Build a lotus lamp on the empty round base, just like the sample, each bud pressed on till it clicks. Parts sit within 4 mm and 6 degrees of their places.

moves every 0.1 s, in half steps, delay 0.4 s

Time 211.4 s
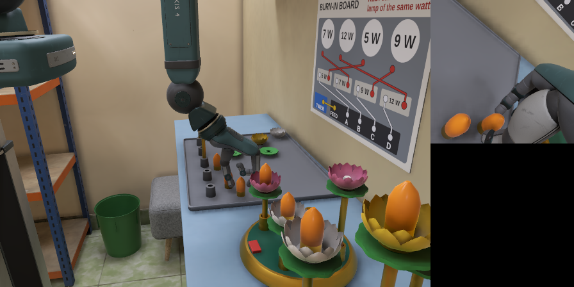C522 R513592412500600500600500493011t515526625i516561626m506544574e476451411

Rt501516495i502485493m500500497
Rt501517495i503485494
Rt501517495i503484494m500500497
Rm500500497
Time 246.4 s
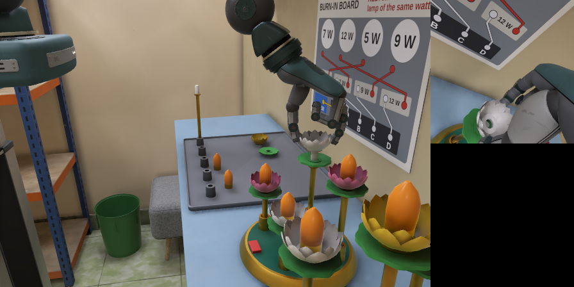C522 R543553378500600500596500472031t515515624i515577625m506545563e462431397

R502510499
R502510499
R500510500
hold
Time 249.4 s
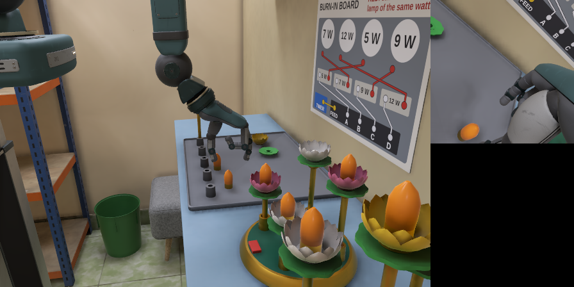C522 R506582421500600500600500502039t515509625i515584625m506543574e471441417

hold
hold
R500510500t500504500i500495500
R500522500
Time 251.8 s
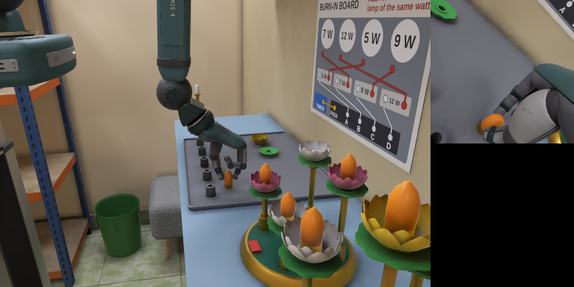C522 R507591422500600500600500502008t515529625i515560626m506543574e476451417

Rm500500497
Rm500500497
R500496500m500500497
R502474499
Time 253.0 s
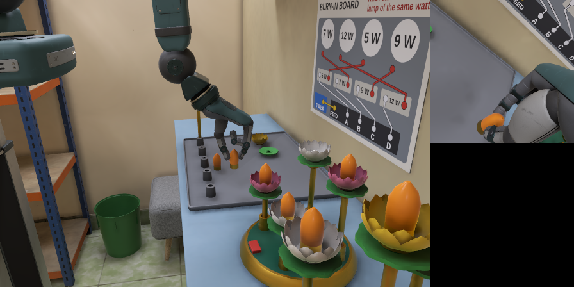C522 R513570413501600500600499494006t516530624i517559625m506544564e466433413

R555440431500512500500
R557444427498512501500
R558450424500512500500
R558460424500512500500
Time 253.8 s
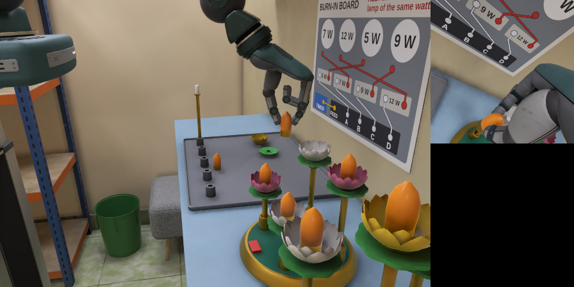C522 R538545384500600500597500475007t516530624i517559625m506545563e456423402

R503512493
R499506498
hold
hold
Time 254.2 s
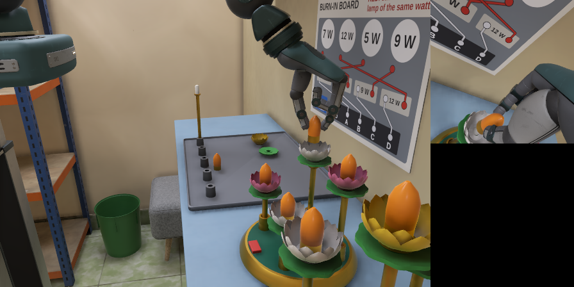C522 R543548378500600500596500472007t516530624i517559625m506545563e459428398

hold
R499502498
R499506498
R499510498
R500512500
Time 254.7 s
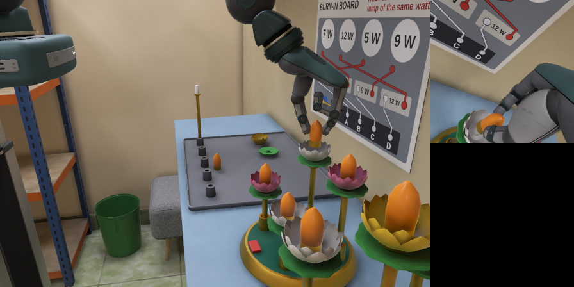C522 R543549377500600500596500472007t516530624i517559625m506545563e460428398

R500510500
R500510500
R500510500
R501510502
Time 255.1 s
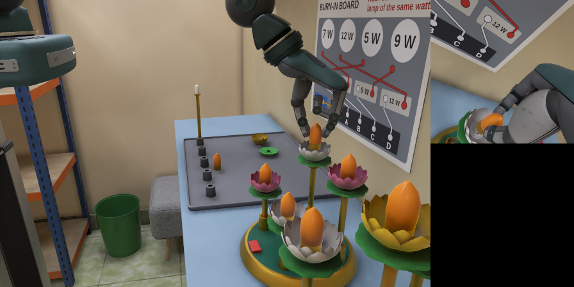C522 R543550377500600500596500472007t516530624i517559625m506545563e461430397

R503508501
R503508501
R500510500
hold
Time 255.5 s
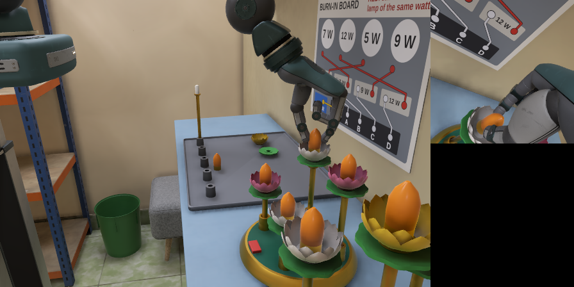C522 R543553377500600500596500472007t516530624i517559625m506545563e462431397

hold
R500506500t503516496
hold
hold
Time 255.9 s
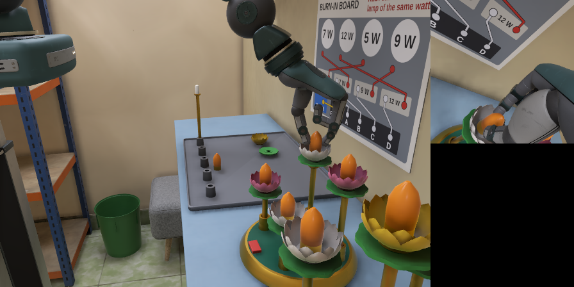C522 R543554377501600500596499472007t516530624i517559625m506545563e462432397

R500502500t503513496i501488496
R500500500t501506499i500495499
R500498500t500499500i500501500
R500496500t500497500i501502500
R500482500t500495500i501504500
R498466504t500494500i500507500m500499504
R486466526500496500500t499497500i499507500m500498507
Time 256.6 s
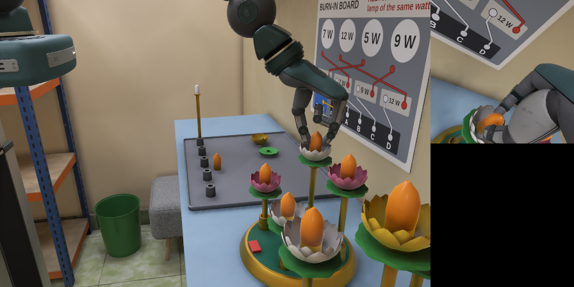C522 R543553377500600500596500472008t516529625i516560626m507545563e462432397

R474476552500492500500t499500500m500499509
R465482575500488500500i499502500
R460484588500484500500m500501505
R455488596501482502500m500500502
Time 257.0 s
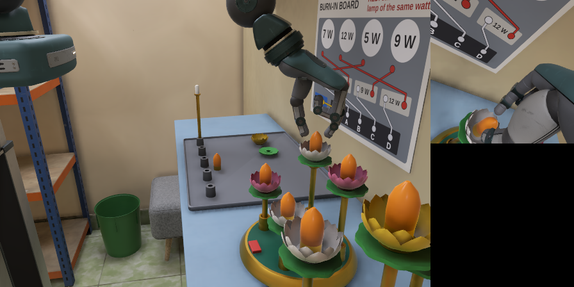C522 R541547381501600500597499474017t516524625i516568625m507543568e459427399

R454490599501482502500m500500502
R456492600501480502500
R454494602501480502500
R454494602501478502500
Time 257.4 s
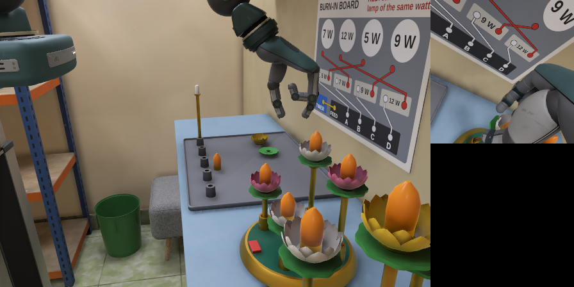C522 R532544400500600500599499486016t515525625i516569626m507543573e454420406

R454494602500478500500
R454496602500478500500
R455496603501476502500
R455496603501476502500
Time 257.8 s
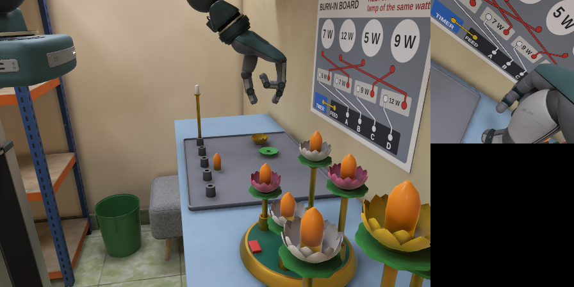C522 R523543418500600500600500499016t515525625i516569626m507543574e448415415

R453498604501476502500
R453498604501474502500
R453498604500474500500
R452500605502474499500
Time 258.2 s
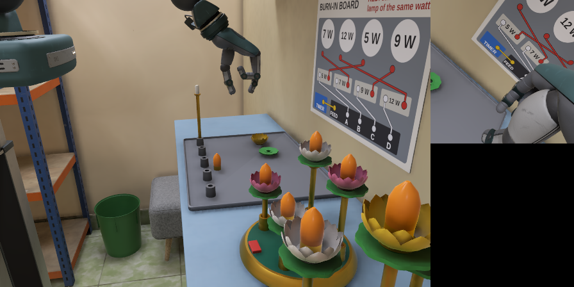C522 R513542439500600499598500517016t515525625i516569626m507543574e443412423

R452500605503474501500
R452502605501472502500
R451502604501472502500
R452504603501474502500
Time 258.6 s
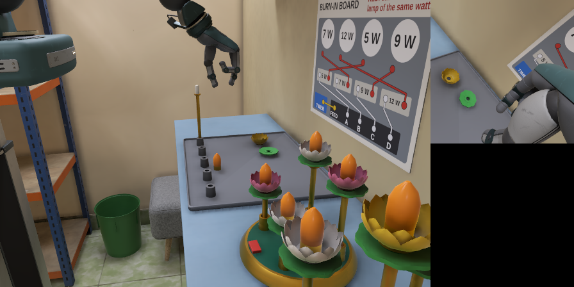C522 R501542463500600500592500539016t515525625i516569626m507543574e439411432

R454508599503476501500
R461514583503480501500
R470516560500486500500
R484514534500492500500
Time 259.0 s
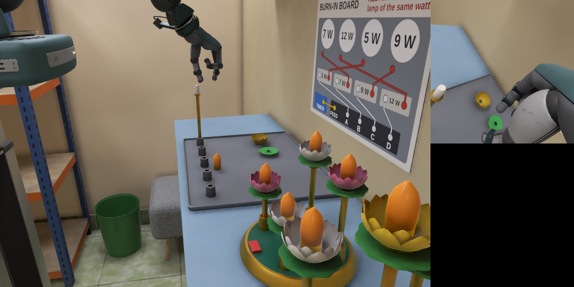C522 R491542484500600499582500557016t515525625i516569626m507543574e436412440

R493510514
hold
hold
hold
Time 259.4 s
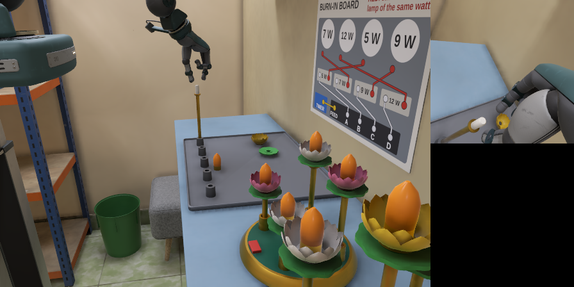C522 R486545494500600499577501564016t515525625i516569626m507543574e435414447

hold
R500512500t500506500i500495500
R500522500
R502528499i500495500
R502530499t500505500i500494500
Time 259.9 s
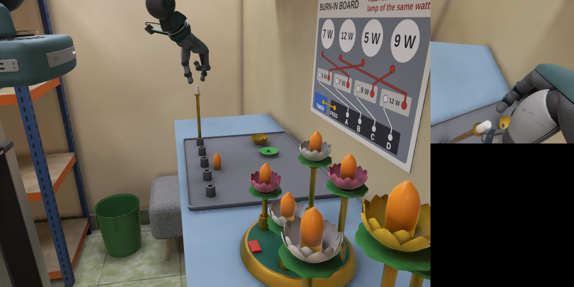C522 R486546494500600500577500564016t515525625i516569626m507543574e436414448

R500524500t500505500i500494500
R500516500i500494500
R500508500t500505500i501494500
Rt500503500
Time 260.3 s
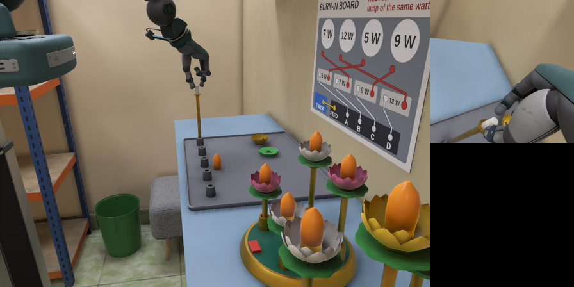C522 R486552494500600500577500564007t515531625i516563626m507543574e439418451

Rt500504498i501495498
Rt500508497i501492497m500500497
R500502500500500500500t501511496i502490496
R500500500i501490496m500500497
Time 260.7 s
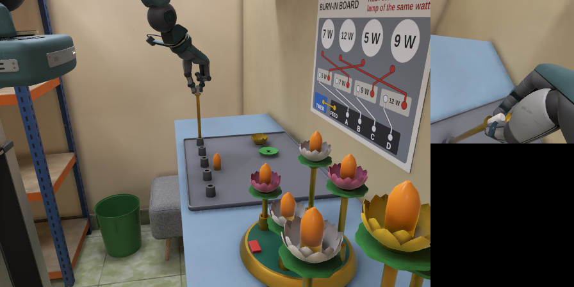C522 R486554494500600500577500564001t515535625i516558626m507543574e441420452

Rt501511497m500500497
Rm500500497
R500496500m500500497
R499476498
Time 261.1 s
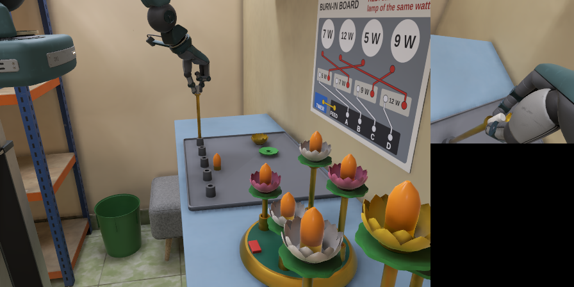C522 R486554494500600500577500564000t515535624i516557625m507544571e441420452

R501456497m500500497
R506450487500504500500
R510454472500508500500
R518456448500512500500m500500497
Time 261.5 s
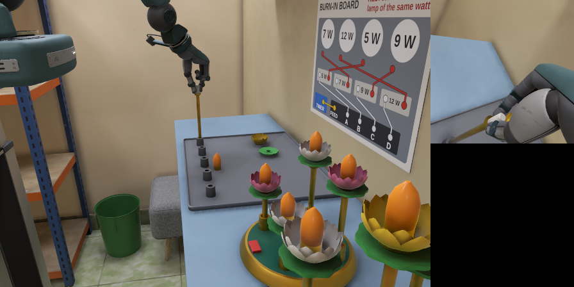C522 R486552494500600500577500564000t515536624i516557625m507544568e439418451

R528454425500518500500
R532454413500522500500
R535456408500524500500m500501498
R536460405498524501500
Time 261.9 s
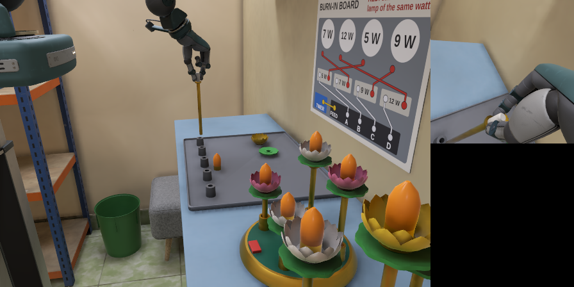C522 R489540486500600500581500558000t515536624i516557625m507544565e434411443

R537462402498526501500
R537464399500526500500
R538464397499526498500
R538466397497526499500
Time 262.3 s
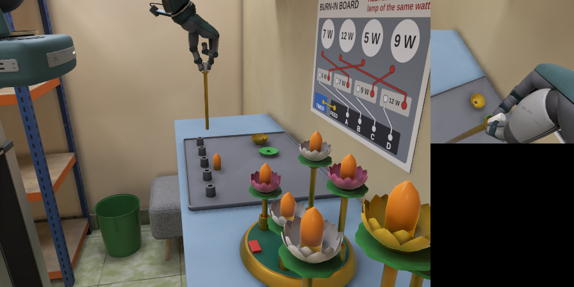C522 R495532469500600500590500544000t515536624i516557625m507545563e428406431

R538468397498526501500
R538472397498526501500
R537474395499526498500
R538474394499526498500
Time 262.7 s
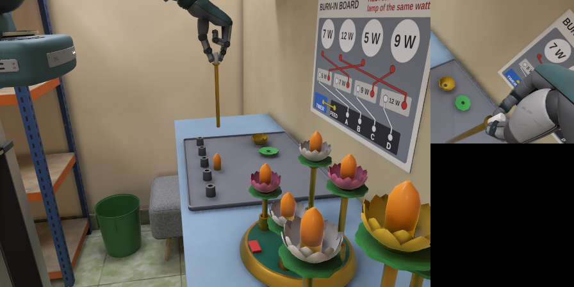C522 R503524449500600501597500526000t515536624i516557625m507545562e423403423

R538476394498526501500
R537480392498524501500
R537484392499524498500
R537488392499522498500
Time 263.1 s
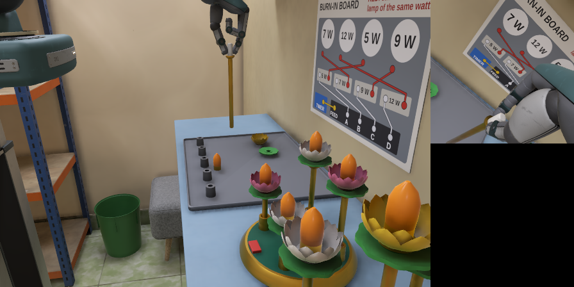C522 R511518428500600501600500506000t515536624i516557625m507545562e422402417

R537494392497522499500
R536500391499522498500
R536506391499520498500
R536514393498518501500
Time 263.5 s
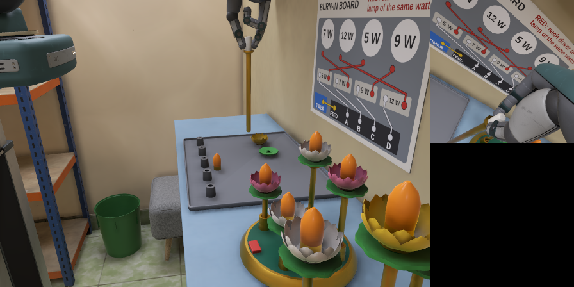C522 R520514404500600501599500486000t515536624i516557625m507545562e425403413

R535524396500518500500
R532540403499516498500
R529558412499514498500
R524576430499510498500t502511497
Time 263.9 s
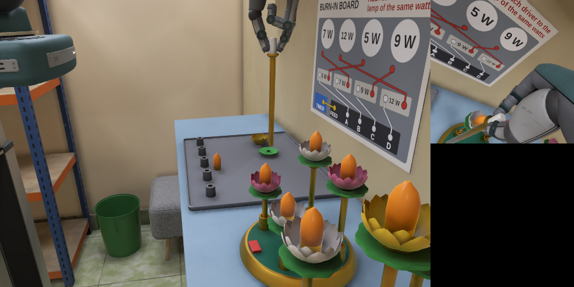C522 R528516382499600501596501472000t515536624i516557625m507545562e433407406

R517586449499508498500
R508578468
R502560484
R499538496
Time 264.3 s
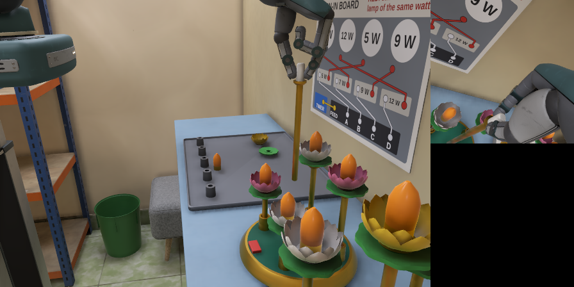C522 R534527367500600501593501463000t515536624i516557625m507545562e445415397

R500518500
R502506499
hold
hold
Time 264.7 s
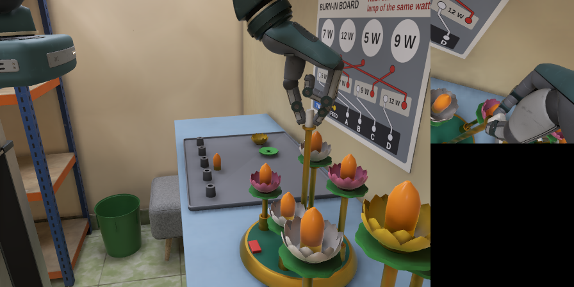C522 R535541363500600500592500461000t516536624i516558625m507545562e452423393

hold
R492500503
R488502503500500500500
R491502504
hold
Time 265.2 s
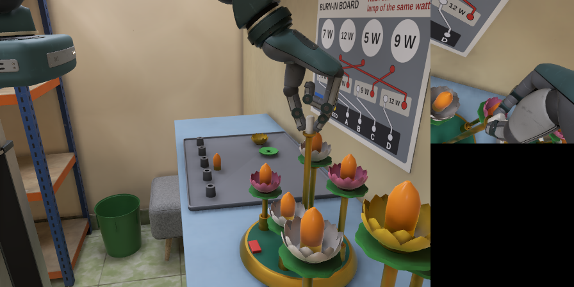C522 R535542362500600500592500461000t516536624i516558625m507545562e453423393

hold
hold
hold
R500500500
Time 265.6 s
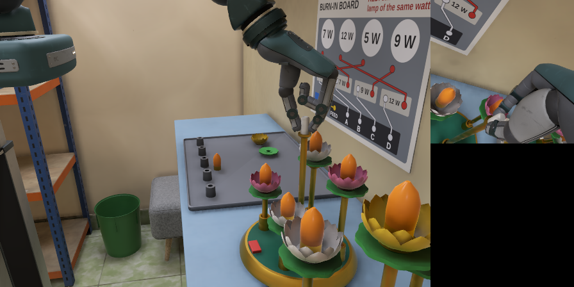C522 R533542363500600500592500461000t516536624i516558625m507545562e452423393

R502504499
R502508499
R500510500
R500512500
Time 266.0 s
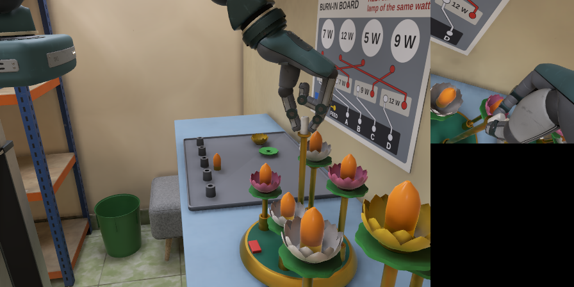C522 R533542363500600500592500461000t516536624i516558625m507545562e452423393

R500512500
R500510500
R500510500
R502510499
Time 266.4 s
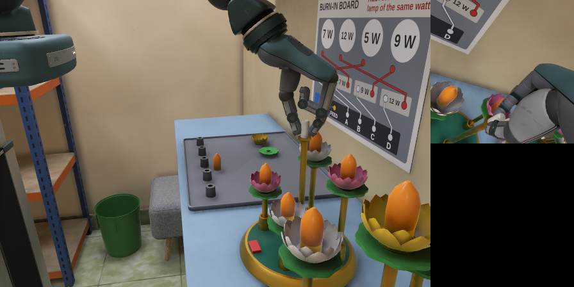C522 R534545363500600500592500461000t516536624i516558625m507545562e453424392

R502510499
R502512499
R500512500
R500510500
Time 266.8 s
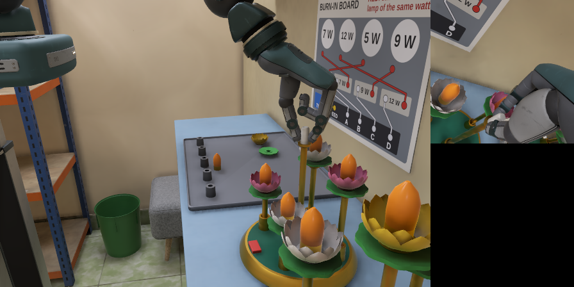C522 R534547363500600500592500461000t516536624i516558625m507545562e455425392

R500510500
hold
hold
hold
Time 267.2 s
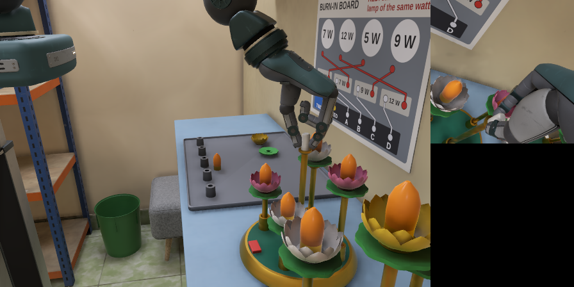C522 R534549363500600500592500461000t516536624i516558625m507545562e456427391

R500500500t501508498i501492498
R500498500t500503499i500497499
Rt500499500i500501500
R500494500t500497500i500503500
R500476500t500495500i499505500
R500460507t500483499i499517499m500499505
R501462535500494500500t500473500i500527500m500499504
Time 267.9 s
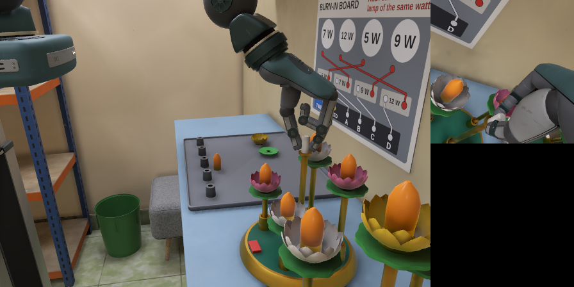C522 R534550363500600500592500461002t516535625i516559626m507545562e456427391

R502478565500488500500t500472500i500527500m499499508
R506496589500482500500m499499507
R505510604500480500500m500500506
R504520609501480502500m500500504
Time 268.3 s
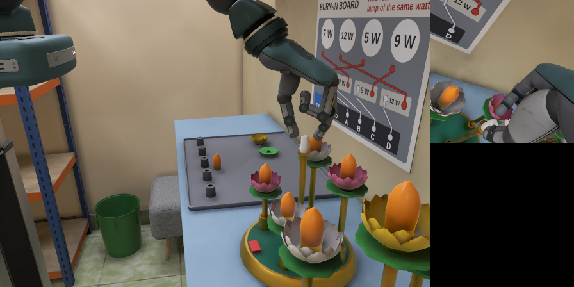C522 R534543366500600500593500463023t515520625i515574625m507544566e453423394

R507526610501478502500
R507532610500478500500
R506532608502478499500
R504534609502480499500
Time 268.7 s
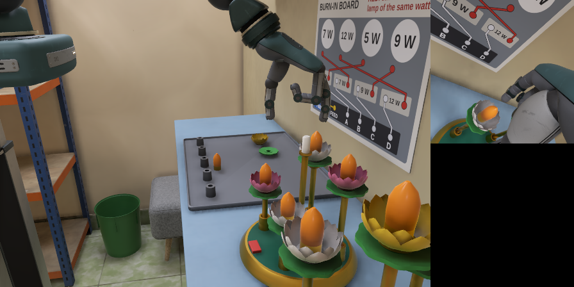C522 R535545390500600500598500479051t515501625i515592626m506543573e454421402

R504536609502480499500
R506538608500478500500
R505542607500478500500
R504544605500480500500
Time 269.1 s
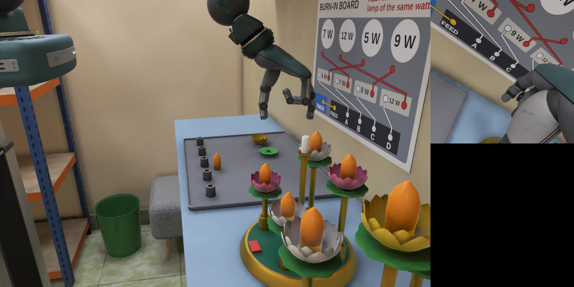C522 R536553413500600500600500495051t516501625i515592626m506543574e459425411

R504546605502480499500
R503548603502482499500
R503550600500482500500
R504556598500482500500
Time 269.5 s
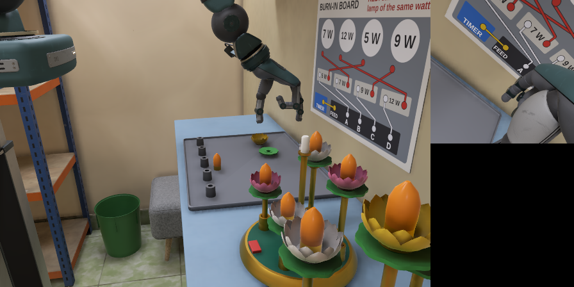C522 R537562435500600500599500511051t516501625i515592626m506543574e465432422

R503560593502484499500
R502566587502484499500
R501572578500486500500
R502566554500490500500
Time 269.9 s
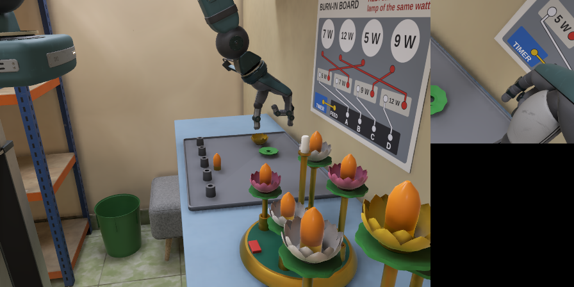C522 R538574456500600500597501525051t516501625i515592626m506543574e470442433

R501554531
R499534513
R498518504502500499500
hold
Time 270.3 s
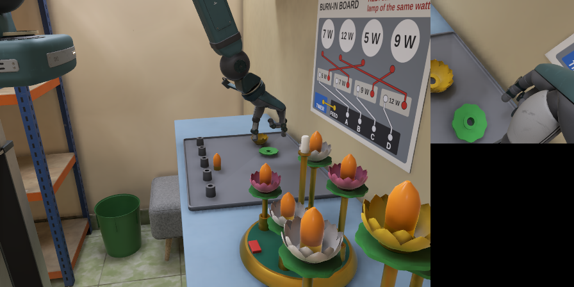C522 R538587469499600499594501533051t516501625i515592626m506543574e474456442

hold
hold
R502504499t500504500i500496500
R502512499
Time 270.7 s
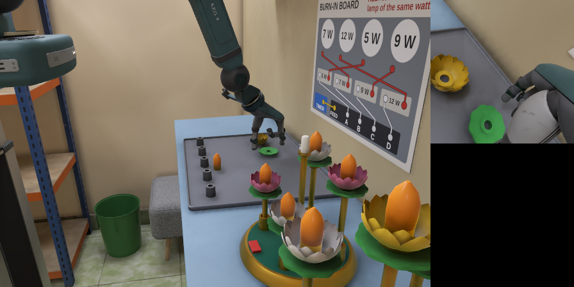C522 R538592471500600500594500534051t516501625i515592626m506543574e475461444

R502516499t500504500i500496500
R500516500t500504500i500496500
R499512498t500504500i500496500
R500508500t500504500i500496500
Rt500504500i500496500
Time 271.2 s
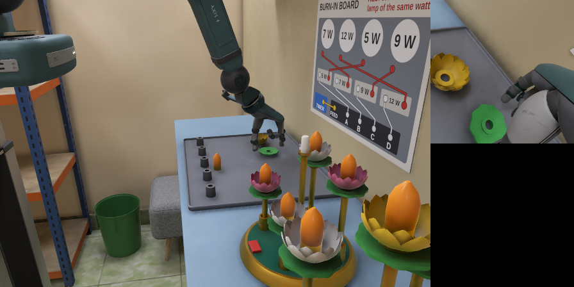C522 R538594471500600500594500534046t515504625i515588626m506543574e475463444

R500502500t500504500i500496500
Ri500495500
Rt500504500i500495500
R499500498t500501500i500499500
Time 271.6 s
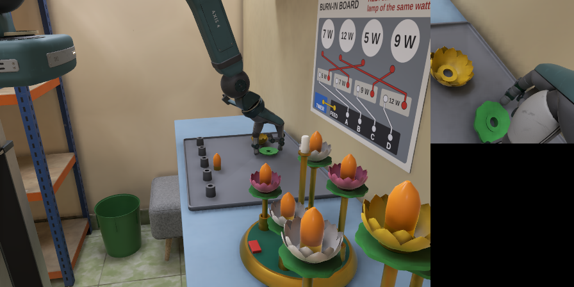C522 R538596471500600500594500534040t515509625i515584626m506543574e475465444

Rt500505500i500496500m500500498
Rm500500497
Ri501494500m500500497
Rt500505499i501494499m500500497
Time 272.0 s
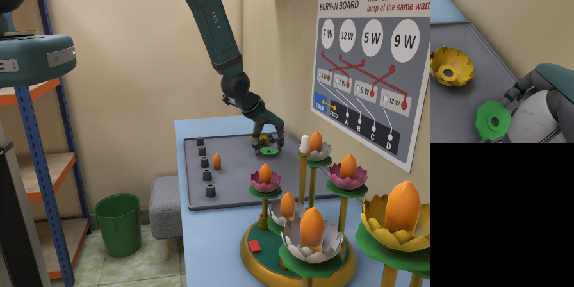C522 R538596471500600500594500534035t515511625i515580626m506543574e475465444

Rm500500497
R499498498t500506499m500500497
R500482493500502500500t500506500m500500497
R500464481
R499452455500508500500
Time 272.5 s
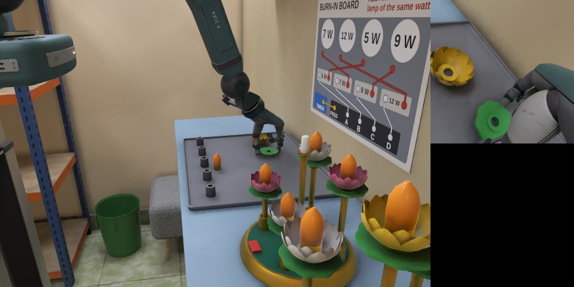C522 R538596471500600500594500534035t515512624i515579625m506543570e475465444

R497446433500512500500
R498442420500514500500
R498442413500516500500
R496444410500518500500
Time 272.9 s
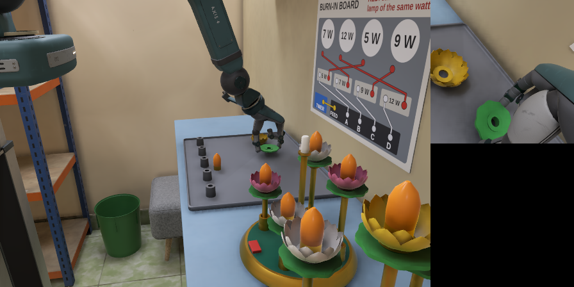C522 R538590466500600500595500531034t515512624i515579625m506543567e475458441

R497446407498518501500
R497446404498518501500
R497446404498518501500
R496448405498518501500
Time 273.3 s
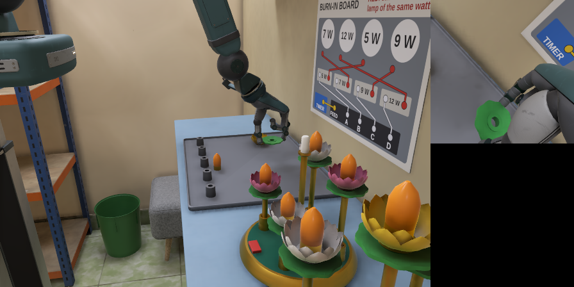C522 R537577448501600501598499519034t515512624i515579625m506543567e472445431

R496450405498518501500
R497450404500520500500
R496450402500520500500
R495452401498518501500
